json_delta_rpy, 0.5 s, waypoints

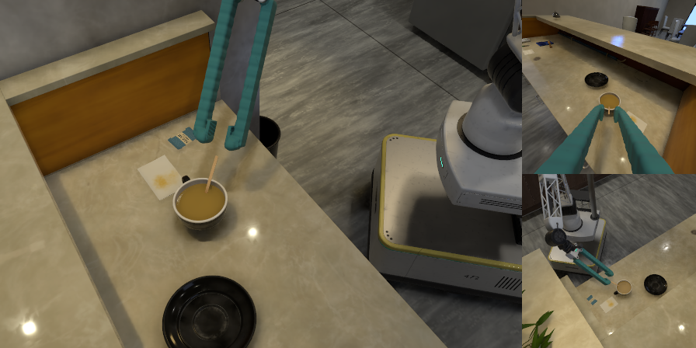R 748 482 940, 10 69 -72, 99 -15 0, 32. Camera 557 1057 1570, 12 -61 -78, -98 -19 0

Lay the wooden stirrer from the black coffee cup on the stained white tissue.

{"arm": {"position": {"x": 4.9, "y": 30.7, "z": -32.5}, "rotation": {"roll": 0.3, "pitch": 0.2, "yaw": 0.1}, "grip": 0.12}}
